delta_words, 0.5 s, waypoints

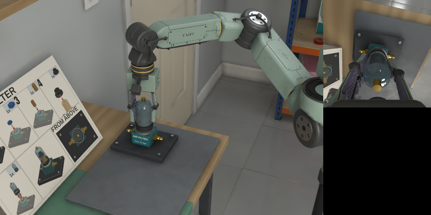R -58 769 1160, 0 100 0, 97 0 -23, 45. Base. Camera 890, 0 54 84, 100 1 0

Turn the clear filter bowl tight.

R right 1 cw 63 close 10 B500500500
